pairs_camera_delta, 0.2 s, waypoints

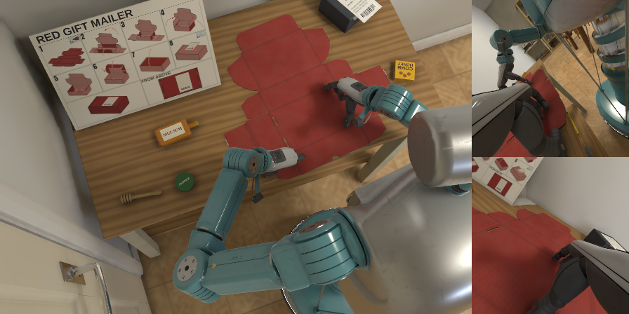R 278 -145 1453, -24 37 90, -43 -87 25, 75, tips 15 -16 122, 15 105 124, 6 44 75. L 127 29 1413, 6 24 97, -90 42 -5, 27, tips 16 -17 107, 17 -75 108, 6 -43 74. Base. Camera 2139, 1 -29 -96

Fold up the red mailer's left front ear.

R: position x=+2 y=+7 z=+14 rotation rx=+0.0 ry=+0.5 rz=+0.0 grip=-15 thumb thumb_x=+0 thumb_y=+7 thumb_z=+2 index index_x=-1 index_y=+1 index_z=-1 middle middle_x=+0 middle_y=+0 middle_z=+0 | L: position x=+5 y=-5 z=-9 rotation rx=+1.7 ry=+4.9 rz=-1.4 grip=-2 thumb thumb_x=+1 thumb_y=-2 thumb_z=+0 index index_x=+0 index_y=+0 index_z=+0 middle middle_x=+0 middle_y=+0 middle_z=+0 | base forward=+0 left=+0 turn_left=+0.0
